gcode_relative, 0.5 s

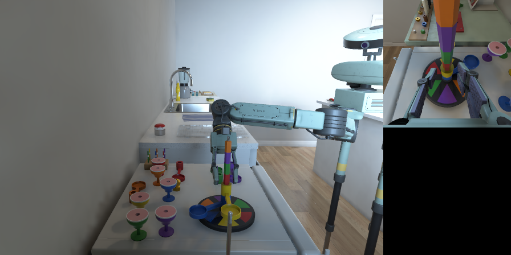R 808 364 962, 1 71 -71, 100 -2 -1, 46. Base. Camera 920 1034 1292, -1 -97 -25, -100 1 0

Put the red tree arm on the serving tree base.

G91 G1 X30.3 Y-81.8 Z17.4 A0.1 B-0.1 C-18.8 S45.6
